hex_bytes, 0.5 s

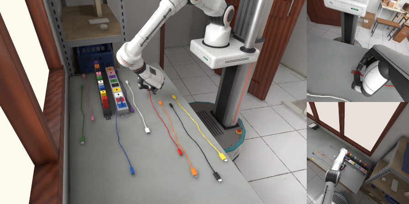R -24 614 921, -20 93 31, 98 16 15, 1, tips 25 49 156, 26 80 157, 9 64 89, -14 60 80, -31 59 72. Base. Camera 651, 0 61 80, 100 0 0

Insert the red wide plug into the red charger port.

8087537629E76B37FFFFF7E97A98377F285B8478008008007F58127F0800800800800800800
